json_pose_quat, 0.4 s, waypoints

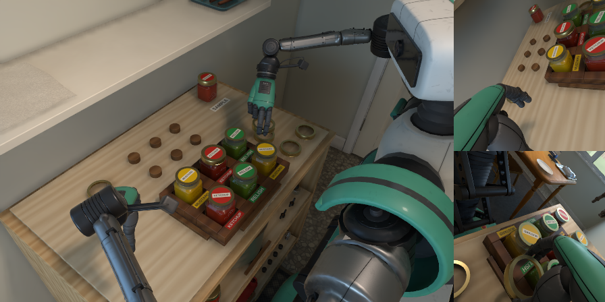R 459 -189 136, 0 0 -100, -43 90 0, 67, tips 15 7 124, 24 89 125, 6 89 125, -10 42 56, -22 41 51. L 463 339 189, 0 0 -100, -71 71 0, 90, tips 15 6 124, 24 -99 126, 6 -99 126, -10 -40 66, -22 -39 59. Base. Camera 76 574 812, 41 -60 -69, -81 -59 4
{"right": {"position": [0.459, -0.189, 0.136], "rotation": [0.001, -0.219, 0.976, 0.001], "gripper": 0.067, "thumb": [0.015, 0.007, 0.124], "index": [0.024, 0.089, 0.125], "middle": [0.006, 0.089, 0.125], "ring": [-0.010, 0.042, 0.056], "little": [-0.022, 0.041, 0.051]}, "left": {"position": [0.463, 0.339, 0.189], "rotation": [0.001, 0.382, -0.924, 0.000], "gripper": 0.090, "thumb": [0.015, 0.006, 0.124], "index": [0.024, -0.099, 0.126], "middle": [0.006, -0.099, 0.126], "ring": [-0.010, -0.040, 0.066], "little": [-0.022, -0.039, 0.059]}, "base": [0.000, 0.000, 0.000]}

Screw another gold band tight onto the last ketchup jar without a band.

{"right": {"position": [0.441, -0.095, 0.152], "rotation": [-0.002, -0.426, 0.905, 0.005], "gripper": 0.052, "thumb": [0.016, 0.034, 0.121], "index": [0.023, 0.074, 0.125], "middle": [0.006, 0.077, 0.124], "little": [-0.021, 0.041, 0.052]}, "left": {"gripper": 0.089, "thumb": [0.015, 0.005, 0.124], "ring": [-0.010, -0.040, 0.065], "little": [-0.021, -0.039, 0.059]}}
